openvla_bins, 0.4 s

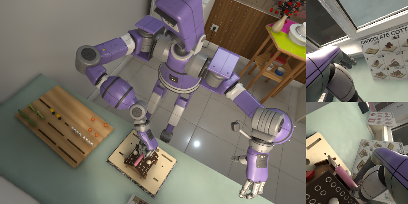R -43 235 925, -39 78 50, 81 55 -22, 2, tips 15 34 124, 16 58 126, 7 44 66, -10 42 58. L 288 249 686, -15 55 82, -3 -83 55, 96, tips 15 12 123, 21 -106 124, 4 -106 125, -13 -107 122. Base. Camera 1057, 14 -55 -82

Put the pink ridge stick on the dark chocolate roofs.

129 129 129 128 128 128 0 128 128 128 128 128 128 128 128 128 128 128 128 128 128 128 128 128 128 255 128 128 128 128 128 128 128 128 128 128 128 128 128 128 128
